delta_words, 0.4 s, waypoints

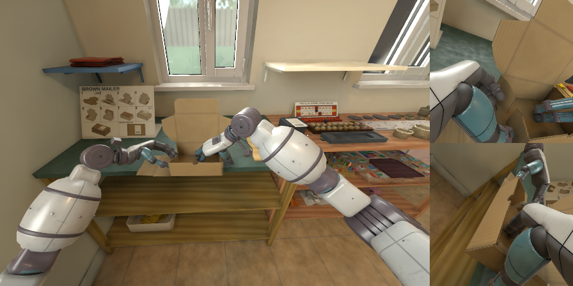R 4 423 512, 8 93 35, -100 6 6, 117, tips 21 -10 153, 25 130 153, 6 125 154. L -197 406 512, 84 54 1, 1 1 -100, 54, tips 21 -21 153, 30 -95 155, 6 -95 154. Base. Head -3 33. Camera 445, 0 53 85, 100 0 0

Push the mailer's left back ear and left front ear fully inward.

R right 1 down 22 away 4 tipnear 1 cw 1 tipright 5 close 16t500500499i506491503m500501500 L right 51 down 3 away 7 tipaway 0 close 1t500500500i501500500m500500500 B500500500 E500501
